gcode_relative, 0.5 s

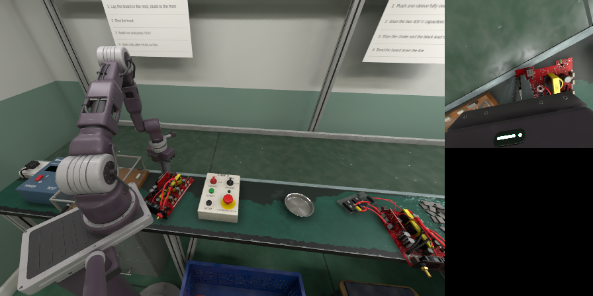R 332 256 788, 0 0 -100, 49 -87 0, 13. Camera 164 -392 1400, 49 62 -61, 79 -62 0

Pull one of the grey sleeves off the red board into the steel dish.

G91 G1 X0.0 Y0.2 Z4.3 A0.0 B0.0 C0.0 S0.0
